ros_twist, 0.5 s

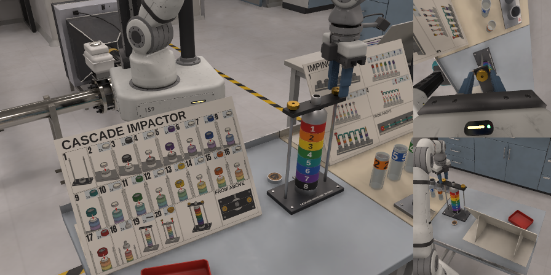R 537 358 284, 1 1 -100, 100 -2 1, 37. Base. Camera 1304 -193 683, -83 24 -51, 30 95 -3

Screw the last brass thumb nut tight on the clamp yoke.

twist: {linear: {x: 0.001, y: 0.001, z: -0.001}, angular: {x: -0.02, y: -0.02, z: 2.24}}
gripper: {position: 0.037}
cmd_vel: {linear: {x: 0.000, y: 0.000}, angular: {z: 0.000}}
